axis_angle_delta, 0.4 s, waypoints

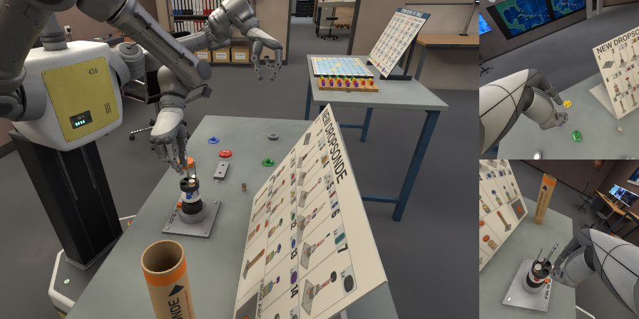R 511 -69 166, 17 -2 -98, 9 -100 3, 3, tips 16 36 134, 18 62 135, 7 49 68, -11 47 60. L 613 287 322, 9 -29 -95, -98 -19 -3, 9, tips 16 -33 134, 17 -69 136, 7 -47 80, -11 -44 71. Base. Camera 933 -574 566, -37 77 -52, 90 43 -1

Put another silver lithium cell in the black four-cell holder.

right position: 1.3 0.1 -0.3; rotation: -0.13 -0.97 0.20 0.3; gripper: 0.0; thumb: 0.1 1.6 -0.5; index: 0.2 -1.6 -0.6; middle: 0.0 -0.1 0.0; ring: 0.0 -0.1 0.0
left position: -0.1 0.0 0.0; rotation: 0.98 -0.13 -0.15 0.1; gripper: 0.9; thumb: 0.0 0.0 0.0; index: 0.0 0.0 0.0; middle: 0.0 0.0 0.0; ring: 0.0 0.0 0.0
